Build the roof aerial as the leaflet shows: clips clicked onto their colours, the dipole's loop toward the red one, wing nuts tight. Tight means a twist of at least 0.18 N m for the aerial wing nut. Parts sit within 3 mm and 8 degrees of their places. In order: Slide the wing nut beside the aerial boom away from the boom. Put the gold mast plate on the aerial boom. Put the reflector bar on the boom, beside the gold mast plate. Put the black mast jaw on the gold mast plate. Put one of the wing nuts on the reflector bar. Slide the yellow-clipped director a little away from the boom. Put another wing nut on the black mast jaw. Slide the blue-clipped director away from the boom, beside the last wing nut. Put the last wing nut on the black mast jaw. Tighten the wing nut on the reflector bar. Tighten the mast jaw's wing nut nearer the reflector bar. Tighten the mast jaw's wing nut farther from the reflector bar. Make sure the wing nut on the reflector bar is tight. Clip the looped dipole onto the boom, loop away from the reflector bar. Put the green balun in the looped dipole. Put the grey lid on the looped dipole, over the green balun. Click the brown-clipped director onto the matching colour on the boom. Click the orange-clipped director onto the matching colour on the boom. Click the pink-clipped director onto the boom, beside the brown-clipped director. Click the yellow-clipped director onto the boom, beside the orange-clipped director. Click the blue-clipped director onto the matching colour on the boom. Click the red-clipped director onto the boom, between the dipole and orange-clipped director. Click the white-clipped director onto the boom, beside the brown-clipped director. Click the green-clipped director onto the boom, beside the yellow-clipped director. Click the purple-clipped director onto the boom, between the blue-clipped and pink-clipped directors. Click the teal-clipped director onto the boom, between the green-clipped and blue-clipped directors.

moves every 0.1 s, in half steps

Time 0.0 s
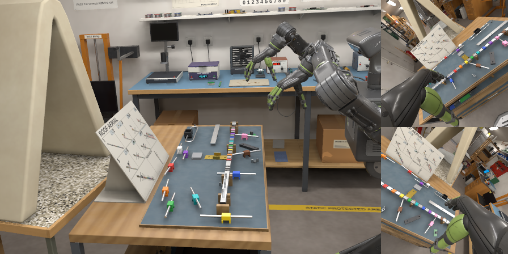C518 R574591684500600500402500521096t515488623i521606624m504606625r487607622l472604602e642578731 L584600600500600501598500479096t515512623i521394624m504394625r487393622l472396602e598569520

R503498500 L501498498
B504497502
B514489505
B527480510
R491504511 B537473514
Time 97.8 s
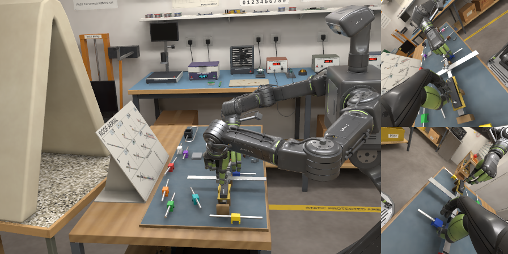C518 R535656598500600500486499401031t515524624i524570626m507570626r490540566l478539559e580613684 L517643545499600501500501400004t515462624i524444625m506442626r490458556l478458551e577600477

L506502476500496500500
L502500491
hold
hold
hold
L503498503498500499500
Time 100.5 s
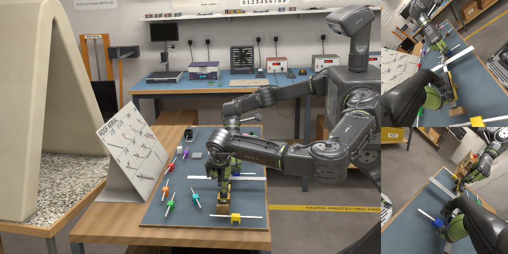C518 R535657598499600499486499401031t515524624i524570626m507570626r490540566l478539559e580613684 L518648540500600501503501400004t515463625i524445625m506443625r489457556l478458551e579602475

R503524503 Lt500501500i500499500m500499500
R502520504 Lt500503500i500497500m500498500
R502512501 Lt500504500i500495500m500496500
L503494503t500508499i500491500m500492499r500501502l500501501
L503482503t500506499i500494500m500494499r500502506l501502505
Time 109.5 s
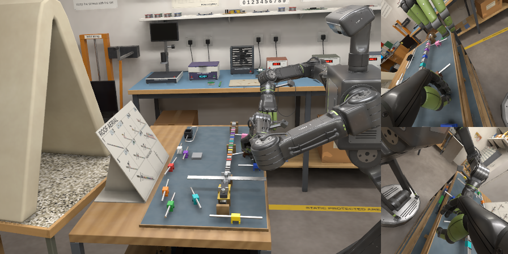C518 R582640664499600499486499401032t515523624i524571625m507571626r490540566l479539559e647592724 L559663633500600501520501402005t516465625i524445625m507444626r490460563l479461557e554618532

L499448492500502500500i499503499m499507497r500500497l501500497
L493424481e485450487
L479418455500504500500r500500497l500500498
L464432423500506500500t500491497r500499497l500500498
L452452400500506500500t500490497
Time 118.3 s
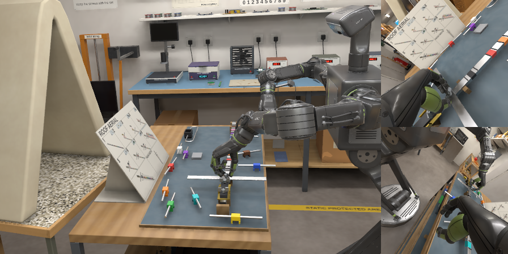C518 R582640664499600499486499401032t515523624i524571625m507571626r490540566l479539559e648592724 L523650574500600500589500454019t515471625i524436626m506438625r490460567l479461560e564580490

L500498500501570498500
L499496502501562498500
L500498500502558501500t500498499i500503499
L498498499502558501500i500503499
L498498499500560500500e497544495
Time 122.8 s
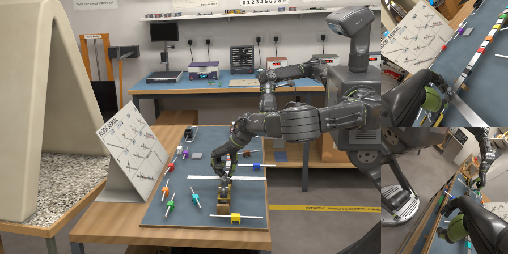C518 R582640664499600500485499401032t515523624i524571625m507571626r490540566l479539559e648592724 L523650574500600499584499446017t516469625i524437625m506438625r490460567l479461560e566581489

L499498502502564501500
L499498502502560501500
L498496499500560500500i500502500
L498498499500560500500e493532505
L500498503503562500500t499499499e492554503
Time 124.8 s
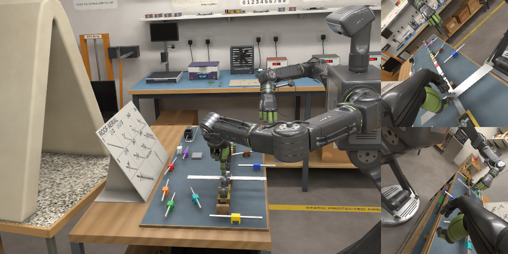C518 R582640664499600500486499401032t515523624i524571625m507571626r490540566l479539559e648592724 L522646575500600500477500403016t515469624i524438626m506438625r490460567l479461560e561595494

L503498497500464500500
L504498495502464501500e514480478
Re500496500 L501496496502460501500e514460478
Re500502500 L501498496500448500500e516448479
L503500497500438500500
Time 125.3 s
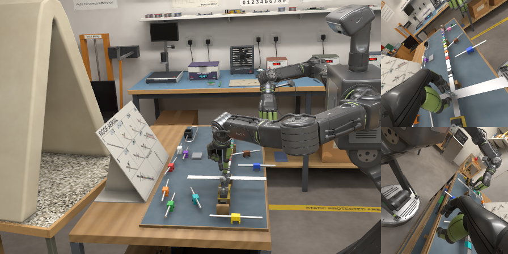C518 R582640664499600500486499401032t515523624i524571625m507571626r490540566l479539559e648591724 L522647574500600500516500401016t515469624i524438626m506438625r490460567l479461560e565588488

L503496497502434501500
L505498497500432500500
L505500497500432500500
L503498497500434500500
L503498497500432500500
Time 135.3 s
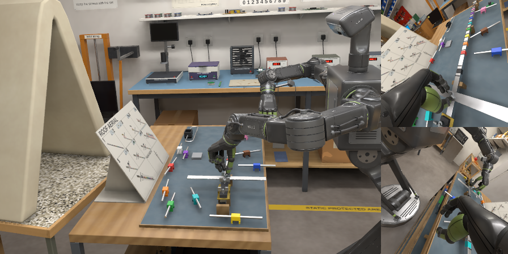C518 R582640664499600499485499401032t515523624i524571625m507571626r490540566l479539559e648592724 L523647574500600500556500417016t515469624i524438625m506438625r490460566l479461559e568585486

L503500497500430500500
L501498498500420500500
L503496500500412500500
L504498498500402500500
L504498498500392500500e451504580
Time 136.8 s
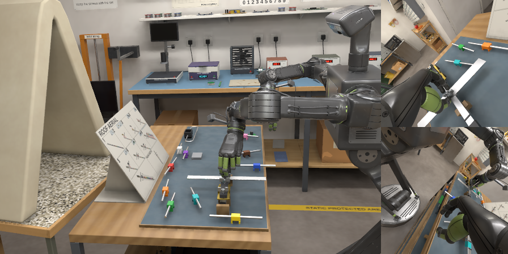C518 R582640664499600500486500401032t515523624i524571625m507571626r490540566l479539559e648592724 L525650575499600501540499592016t515469624i524438625m506438625r490460566l479461559e550580527

L498500499500548500500
L497500495500598500500e515476441
L499498492500618500500
L498498493500618500500e530480409
L498498496502618501500
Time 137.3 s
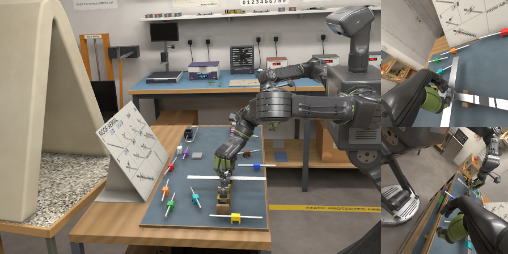C518 R582640664499600499486499401032t515523624i524571625m507571626r490540566l479539559e648592724 L524651574500600500594500535017t515469624i524437625m506438625r490460566l479461559e554575511

L498498499502618501500e545494404
L498498499502608501500
L500498500502598501500
L500498500502584501500t500499500e528482466
L500498500502566501500
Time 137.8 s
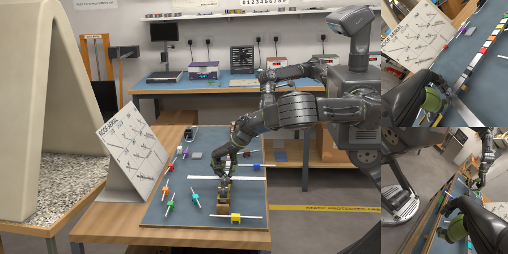C518 R582640664499600500485499401032t515523624i524571625m507571626r490540566l479539559e648592724 L523651574499600500583500443017t515469624i524437625m506438625r490460566l479461559e564573492

L500498500501554498500
L500498500501550498500t499498500
L500496500502548501500
L499496502500548503500i500502500e499536486
L499498502500552500500e497568479
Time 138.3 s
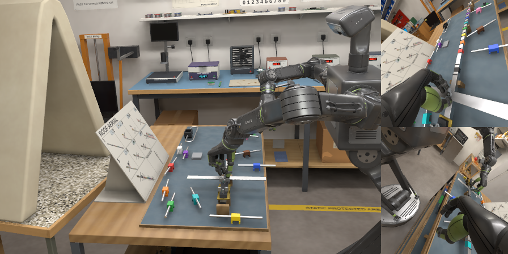C518 R582640664499600499486499401032t515523624i524571625m507571626r490540566l479539559e648592724 L522650575499600500551501414017t515470625i524437625m506438625r490460566l479461559e565572491

L498500499500556500500e495574488
L500498500502556501500e493574496
L502498501500562500500i500499500e486574509
Re500500500 L502498501499582502500i500499500e477578533
L502500501499602502500t498497499
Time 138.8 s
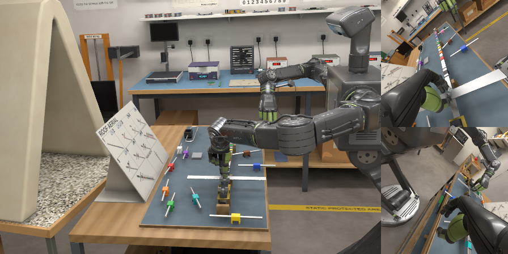C518 R582640664499600500485500401032t515523624i524571625m507571626r490540566l479539559e648593724 L522650575499600500490500401017t516469625i524438625m506438625r490460566l479461559e562593492

L503500503500612500500
L505498504498618499500
L505498504498620499500
L506496502500604500500e468494597
L504490501499520502500t498500500i500501500
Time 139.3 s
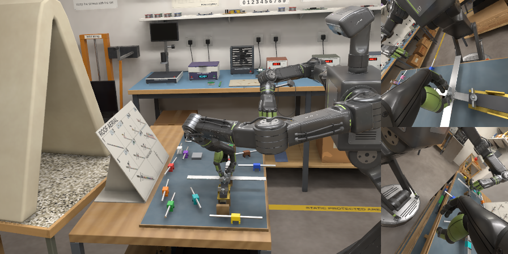C518 R582640664499600500486499401032t515523624i524571625m507571626r490540566l479539559e648593724 L523651576500600503409501458015t516468624i524437626m506438625r490460566l479461559e552597517

L500484497496432502500
L499482492497392500500e535492406
L501484490500384500500e544482398
L500488494500388500500t501501500e545482412
L501496496500396500500e545480425
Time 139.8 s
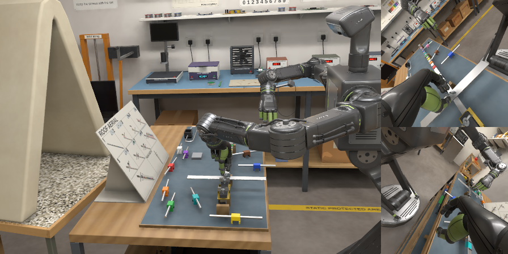C518 R582641664499600500486500401032t515523624i524571625m507571626r490540566l479539559e648592724 L522648575499600500463500407015t514468624i524438626m506438625r490460566l479461559e560594495

L500492497502408501500
L504500495502422501500
L503496497502428501500
L503498497500430500500
L503498497500430500500
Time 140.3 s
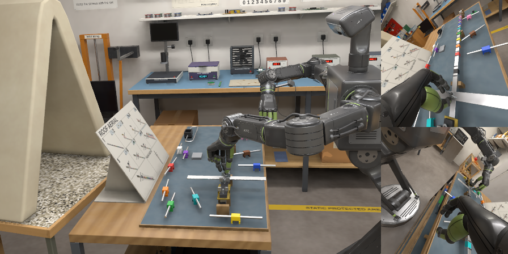C518 R582640664499600500485499401032t515523624i524571625m507571626r490540566l479539559e648592724 L522647575499600500546500411016t515469624i524438626m506438625r490460566l479461559e567588486

L504500498500430500500
L504498498500430500500
L504498498502424501500
L504498498502414501500
L504498498500406500500
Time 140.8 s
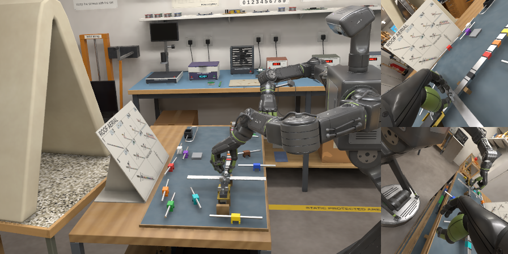C518 R582640664499600500486499401032t515523624i524571625m507571626r490540566l479539559e648592724 L523647574499600501589501455016t515469624i524438626m506438625r490460566l479461559e564589490

L504498498500394500500
L506500500500384500500e447508597
L504504501498382499500e450502608
Re501500498 L506508502497382497500e459474613
L507514501498380499500e470454610
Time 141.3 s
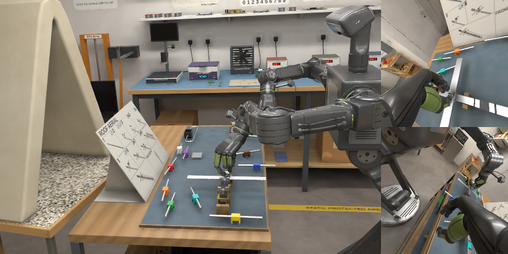C518 R582640664499600500486499401032t515523624i524571625m507571626r490540566l479539559e648592724 L524649575500600502579499562016t515469624i524438626m506438625r490460566l479461559e552588514

L506512500497410500500e482472580
L503508497497498500500e498484514
L499506492498580499500e513478452
L498502490500614497500
L500498494501618498500e534482404
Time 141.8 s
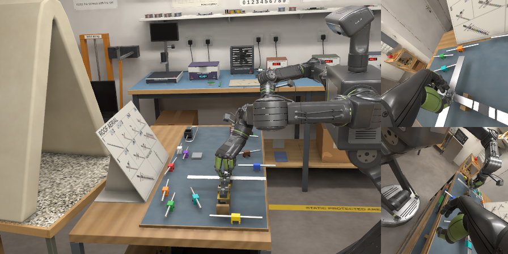C518 R582640664499600499486499401032t515523624i524571625m507571626r490540566l479539559e648592724 L524651574500600501586500551016t515469624i524438626m506438625r490460566l479461559e553582513

L500498497500620500500
L498498499500616500500e548492403
L497498500502606501500
L498496499502596501500
L500498500501584498500e527486463
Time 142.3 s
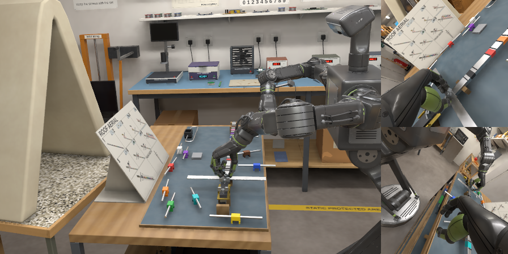C518 R582640664499600500486499401032t515523624i524571625m507571626r490540566l479539559e648592724 L523651574499600500592500461017t515469624i524437626m506438625r490460566l479461559e564580491

L500498500503570500500i500501499
L500496500503560500500
L500496500502556501500
L497496500502556501500
L499498502500556500500i500502500e497542495
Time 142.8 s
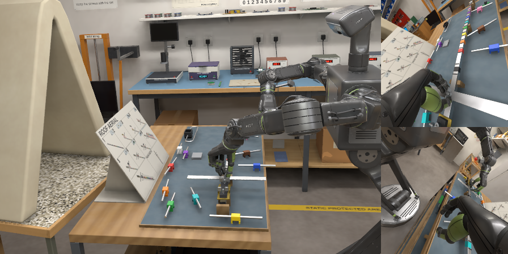C518 R582640664499600500486499401032t515523624i524571625m507571626r490540566l479539559e648592724 L522651575499600500548501412017t515469624i524437625m506438625r490460566l479461559e566577489

L499498502500558500500t499499500e494562498
Re500500500 L500498500502558501500t499498500e493566505
Re502496501 L502496501502566501500e485572517
L500498500500586500500t499498500e474572541
L502502501500602500500t498497499
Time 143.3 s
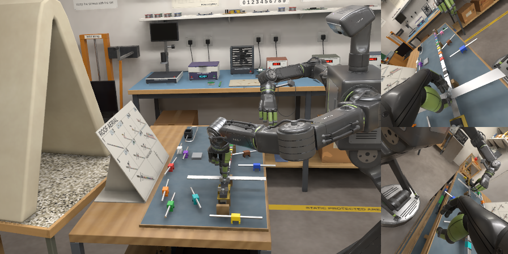C518 R582640664499600500486500401032t515523624i524571625m507571626r490540566l479539559e648592724 L522650575499600501487501401017t516469625i524438625m506438625r490460566l479461559e562595493

L505500504500612500500
L505500504499618502500
L506500502499620502500e455488612
L506496502499598502500
L503490500497510500500
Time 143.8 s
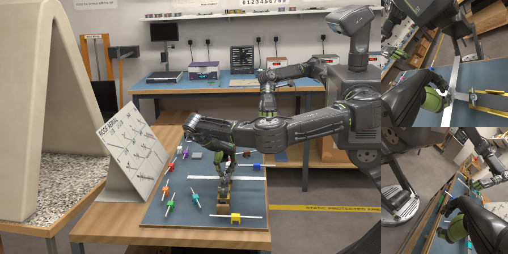C518 R582640664500600500486499401032t515523624i524571625m507571626r490540566l479539559e648592724 L523651576500600503409501459016t515469624i524438625m506438625r490460566l479461559e552597517

L500486494497426500500
L499482489497388500500i500499500
L498482490499384502500t501500500e543484399
L500488494500390500500t501501500
L500494497500396500500
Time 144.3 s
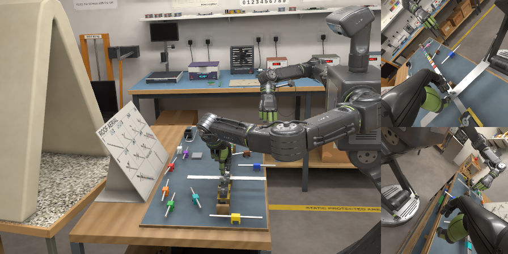C518 R582640664499600500486500401032t515523624i524571625m507571626r490540566l479539559e648592724 L522647575500600500474500403015t515468624i524438625m506438625r490460566l479461559e561596495

L501496498502408501500
L503496497502420501500
L503498497502428501500e518470473
L503498497502430501500
L505498497500430500500e504478495
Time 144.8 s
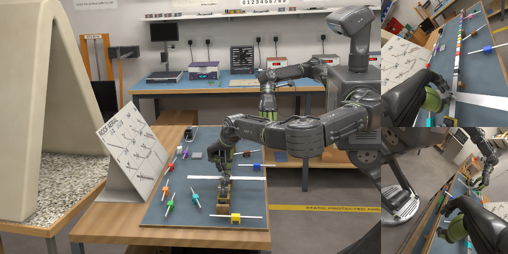C518 R582640664499600500486499401032t515523624i524571625m507571626r490540566l479539559e648592724 L522647574499600501548501412016t515468624i524437625m506438625r490460566l479461559e568589485

L505498497500430500500
L503498497500428500500
L503498497500420500500
L503498500500412500500e467500543
L503498500500404500500
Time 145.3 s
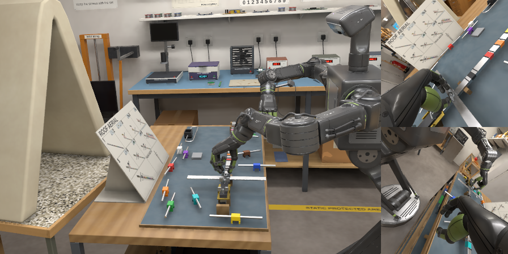C518 R582640664499600500486500401032t515523624i524571625m507571626r490540566l479539559e648592724 L523647574500600501594500466016t515468624i524437625m506438625r490460566l479461559e564589490

L506498500500392500500
L506500500500384500500e447510600
L504504501497382500500e450498611
Re500498500 L507510501497382497500e461468614
L507516501498380499500e472444617
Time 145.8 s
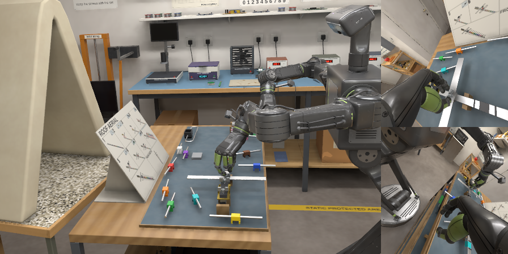C518 R582640664499600500486499401032t515523624i524571625m507571626r490540566l479539559e648592724 L524649575500600502576499565016t515468624i524437625m506438625r490460566l479461559e552587515

L506512500497402500500e486444592
L503502500498448499500e495472551
hold
hold
hold
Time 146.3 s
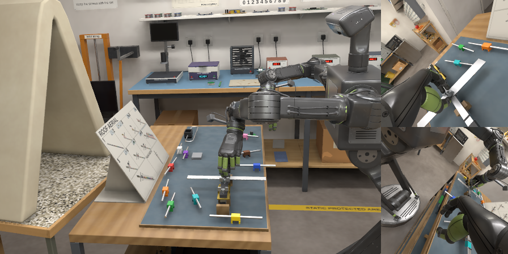C518 R582640664499600500485499401032t515523624i524571625m507571626r490540566l479539559e648592724 L525650575500600501540499592016t515468624i524437625m506438625r490460566l479461559e550580527

hold
L501500498500526500500
L501500496500550500500
L502500494500558500500
L501500496502564501500e510484461
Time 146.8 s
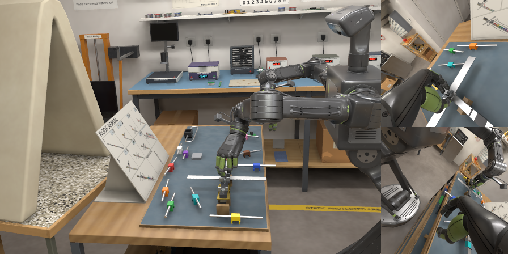C518 R582640664499600499485499401032t515523624i524571625m507571626r490540566l479539559e648592724 L524651575500600501565500576016t515468624i524437625m506438625r490460566l479461559e551579522

L498500496502584501500
L498498496502606501500e529480419
L498500496500616500500
L500498497500616500500
L500498497502606501500i500501500e544496419
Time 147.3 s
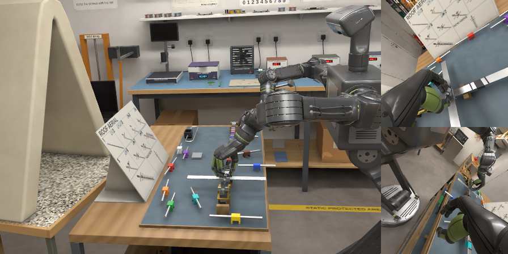C518 R582640664499600499486499401032t515523624i524571625m507571626r490540566l479539559e648592724 L523651574500600500600500491017t515469624i524437625m506438625r490460566l479461559e559575500

L498498499503596500500
L499498502501584498500e526480467
L500498500503566500500
L500496500503552500500i500502499e508474499
L500498500500548500500i500502499
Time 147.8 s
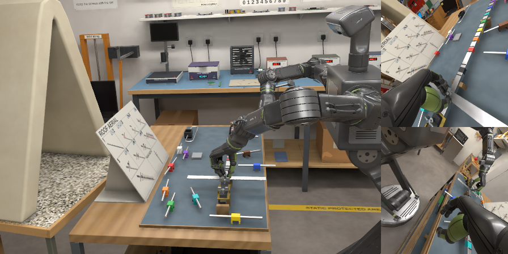C518 R582640664499600500485499401032t515523624i524571625m507571626r490540566l479539559e648592724 L523651574500600501569501428017t515469624i524437626m506438625r490460566l479461559e565570492

L500498500499546502500e500500500
L500498500502548501500i499503500e499538486
L498498499500552500500e499566477
L500498500500554500500t500499500e496578483
L500498500502556501500e493572496
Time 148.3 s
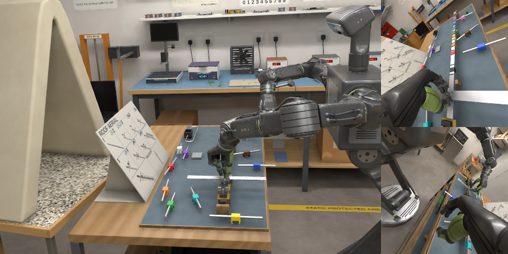C518 R582640664499600500486499401032t515523624i524571625m507571626r490540566l479539559e648592724 L522651575500600500529500404017t516470624i523438626m506438625r490460566l479461559e565580490

L500498500502562501500e488572508
Re500500500 L502498501499582502500t498499500i500501499e477582533
L502498501499602502500
L503500503500614500500t498498500i501501499
L505498504500620500500i501501500
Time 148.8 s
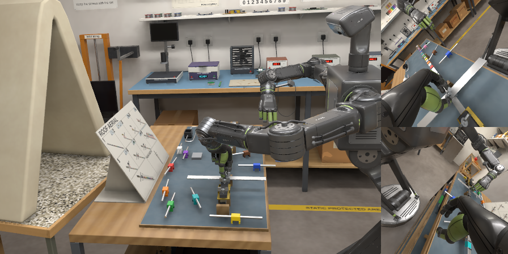C518 R582640664499600500485500401032t515523624i524571625m507571626r490540566l479539559e648592724 L522651576499600501450500413016t515469625i523438625m506438625r490460566l479461559e558597501

L506498502500620500500
L506498502497604500500e468492600
L503492500497520500500
L500486497497432500500
L498482490499390502500t498498499i500499500e536488398
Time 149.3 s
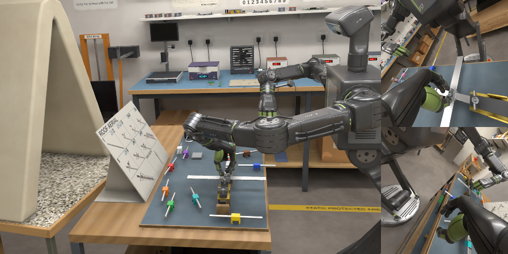C518 R582641665500600499486499401032t515523624i524571625m507571626r490540566l479539559e648592724 L523650577500600501420501440015t514468625i524439625m506438625r490460566l479461559e553597511

L498482490499384502500t500500499e543482399
L500486494500388500500t501501500e544482414
L500494497502396501500e542480428
L501498498502408501500
L504496498502420501500
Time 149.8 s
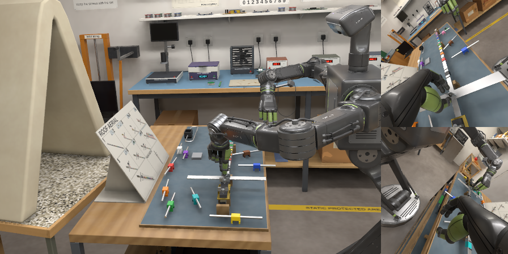C518 R582640664500600500486499401032t515523624i524571625m507571626r490540566l479539559e648592724 L522647575500600500507500400016t515469624i524438625m506438625r490460566l479461559e564592489

L503496497502428501500
L503498497502430501500e512470486
L503500497500432500500e504488495
L504498498500432500500
L504498498500430500500
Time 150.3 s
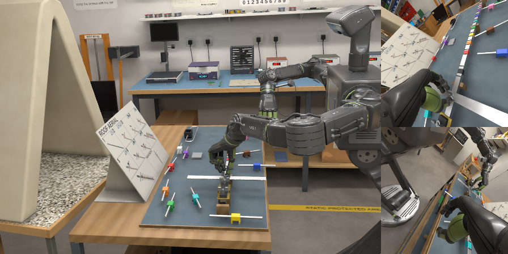C518 R582640664499600500486499401032t515523624i524571625m507571626r490540566l479539559e648592724 L523647574500600500567501425016t515469624i524438625m506438625r490460566l479461559e568588485

L504498498500422500500
L504498498500414500500
L504498498500406500500e461502556
L504498498500394500500i499500500
L504500498499384502500
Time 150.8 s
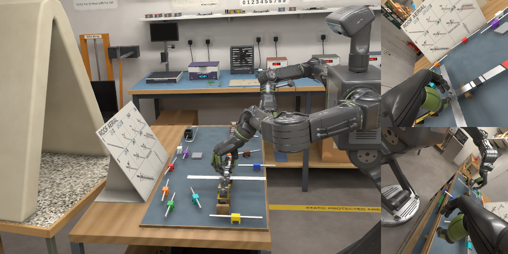C518 R582640664499600500486500401032t515523624i524571625m507571626r490540566l479539559e647592724 L524647574500600501600500500016t515469624i524438625m506438625r490460566l479461559e559590497

L504504501500382500500e450506608
Re500502500 L507510504498382499500e459472613
L507512501497380497500e469450614
L504512498497408500500e482472580
L501510496498496499500e498486514
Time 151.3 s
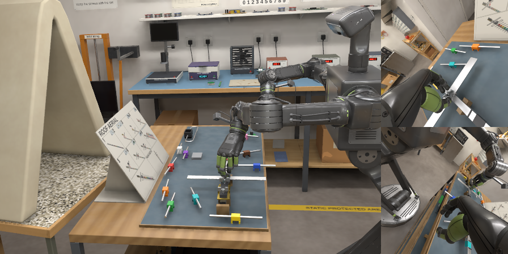C518 R582640664499600499486499401032t515523624i524571625m507571626r490540566l479539559e648592724 L525650575498600501551500586016t515469624i523438625m506438625r490460566l479461559e550585523

L501506493500576497500e512478450
L499498492500608500500
L500498494500614500500
L498498499500614500500e539486401
L497498500500612500500
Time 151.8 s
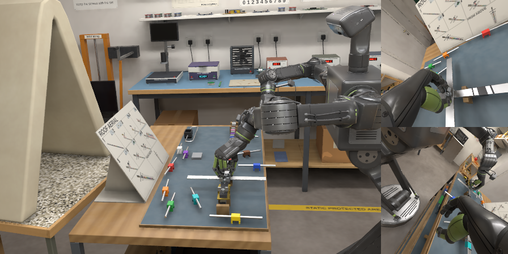C518 R582640664499600500486499401032t515523624i524571625m507571626r490540566l479539559e648592724 L524651574500600500599500513017t515469625i523437625m506438625r490460566l479461559e557581503

L497498500500608500500e546490421
L500498500503602500500i501501500
L500498500503586500500
L500498500503570500500
L500498500501560498500e508482494
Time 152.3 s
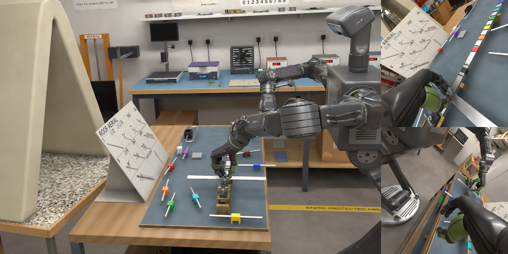C518 R582640664499600500485499401032t515523624i524571625m507571626r490540566l479539559e648592724 L523651574500600500575500433017t515469625i524437626m506438625r490460566l479461559e566579489

L499496502500558500500
L499496502502558501500i500502500
L499498502502558501500e498536493
L502498501502558501500e497564492
L502498501500560500500i499501499e492572501
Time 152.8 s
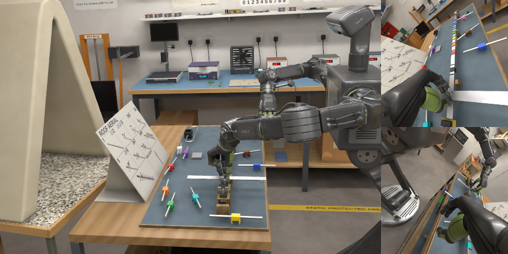C518 R582640664499600500486499401032t515523624i524571625m507571626r490540566l479539559e648592724 L522651575499600500530501405017t516470625i524438626m506438625r490460566l479461559e565584488

L500498500500574500500t499498499e483582522
L502498501500588500500e474574541
L503500503500600500500
L503498503500610500500t498498500
L503498503500614500500
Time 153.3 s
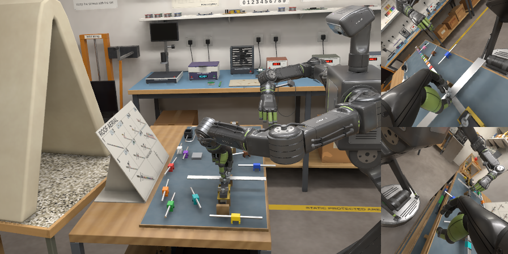C518 R582640664499600500486500401032t515523624i524571625m507571626r490540566l479539559e648592724 L523651576500600501448501414016t516469624i523438625m506438625r490460566l479461559e558599501

L505498504499614502500e459486605
L506498502499614502500
L504498501497612503500t498498499i501500500e475484601
L503492500499546502500
L498486499497452500500
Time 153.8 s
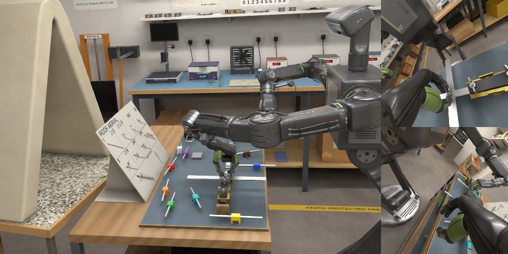C518 R582640664499600499486499401032t515523624i524571625m507571626r490540566l479539559e648592724 L524651577500600502401500483017t517470625i524438625m506438625r490460566l479461559e550597523

L497482495497398500500t496497499
L497480492499384502500
L499486492499380502500t500499500e541494392
L500492494499380502500t502501500e549484396
Re497500500 L500494494502390501500e546482415
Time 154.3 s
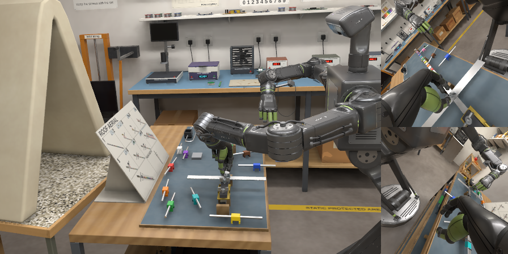C518 R582640664499600500485499401032t515523624i524571625m507571626r490540566l479539559e648593724 L523648576500600500465500406014t514467624i524438625m506438625r490460566l479461559e559596497

Re496494502 L501496496502402501500e540466437
Re496494502 L500496497502412501500e530436457
L503500497502422501500
L504498495502430501500e516460482
L505500497500434500500
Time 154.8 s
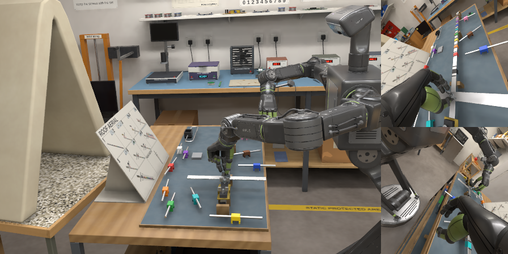C518 R582640664499600500486499401032t515523624i524571625m507571626r490540566l479539559e648591724 L522647575500600500537500407015t515468624i524438625m506438625r490460566l479461559e567585486

L504498495500434500500
L504500495500430500500
L501496498502428501500
L503496500502424501500
L504498498500412500500
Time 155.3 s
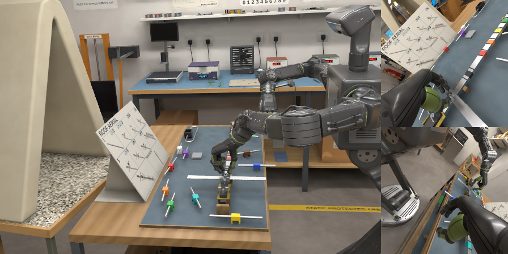C518 R582640664499600500486500401032t515523624i524571625m507571626r490540566l479539559e648591724 L523647574500600501589501454015t515468624i524438625m506438625r490460566l479461559e565584489

L504498498500398500500
L504502501500388500500e448506590
L504506501500384500500
L507512501498382499500e456510611
L509518502497386497500e466486608
